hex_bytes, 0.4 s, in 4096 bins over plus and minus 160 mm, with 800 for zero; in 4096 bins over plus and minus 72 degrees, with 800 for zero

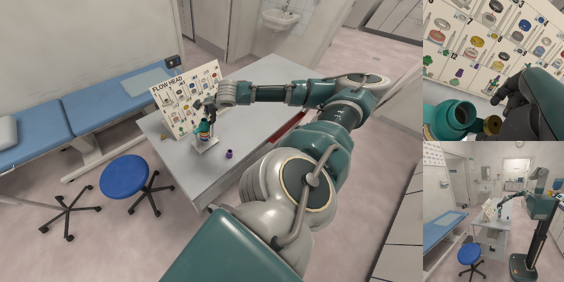R -6 485 472, 0 100 0, -41 0 91, 26, tips 15 18 125, 15 75 125, 6 43 74, -10 40 66, -22 39 60. Base. Head -49 55. Camera 1512, 0 82 57, 100 0 0

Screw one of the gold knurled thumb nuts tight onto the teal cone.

7E87DC80A8048006AAC1480282C7F98007DE7FA800800800800800800800800800800800800800800
